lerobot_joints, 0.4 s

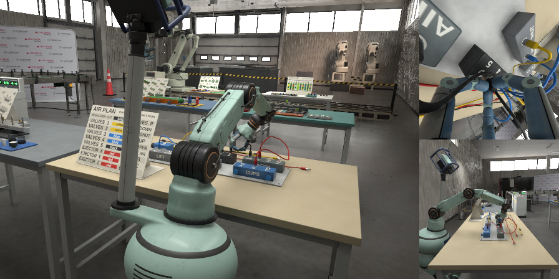R joints 4 47 57 36 85 -119, 573 108 84, -22 59 -78, -20 75 63, 9, tips 0 -9 130, 13 6 133, -12 4 133. Torso joints 218. Base. Camera -805 -393 510, 88 40 -25, 42 -91 3
{"j1.pos": 3.6, "j2.pos": 46.8, "j3.pos": 57.3, "j4.pos": 36.1, "j5.pos": 85.3, "j6.pos": -119.3, "grip.pos": 6, "thumb_x.pos": 0.0, "thumb_y.pos": -9.4, "thumb_z.pos": 129.9, "index_x.pos": 13.1, "index_y.pos": 6.5, "index_z.pos": 133.0, "middle_x.pos": -12.3, "middle_y.pos": 4.4, "middle_z.pos": 132.8, "t1.pos": 218.2, "forward.pos": 0.0, "left.pos": 0.0, "turn_left.pos": 0.0}

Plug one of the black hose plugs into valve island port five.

{"j1.pos": 3.6, "j2.pos": 46.7, "j3.pos": 57.5, "j4.pos": 36.2, "j5.pos": 85.1, "j6.pos": -119.5, "grip.pos": 0, "thumb_x.pos": 0.0, "thumb_y.pos": -8.6, "thumb_z.pos": 128.9, "index_x.pos": 4.1, "index_y.pos": 2.4, "index_z.pos": 126.9, "middle_x.pos": -3.9, "middle_y.pos": 2.3, "middle_z.pos": 127.7, "t1.pos": 218.2, "forward.pos": 0.1, "left.pos": 0.0, "turn_left.pos": 0.0}
